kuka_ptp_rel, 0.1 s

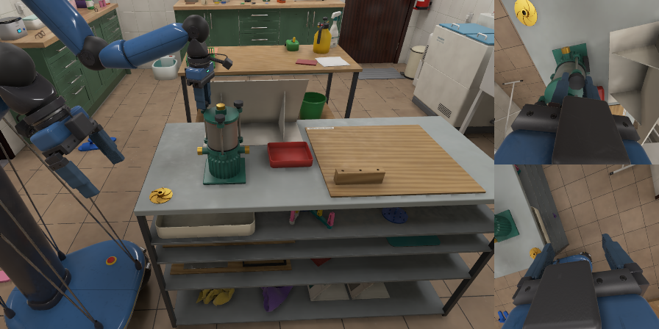R joints 7 -6 133 0 -102 0, 449 -261 327, 43 -5 -90, -11 -99 0, 94. L joints -3 26 83 0 -109 163, 584 190 263, 0 0 -100, 34 94 0, 30. Torso joints 845. Base. Camera 729 -718 682, -1 80 -59, 100 0 -1

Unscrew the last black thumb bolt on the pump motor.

L: PTP_REL {A1 0.01, A2 0.02, A3 -0.03, A4 0.01, A5 0.01, A6 -0.19}
L: GRIP(0.3)
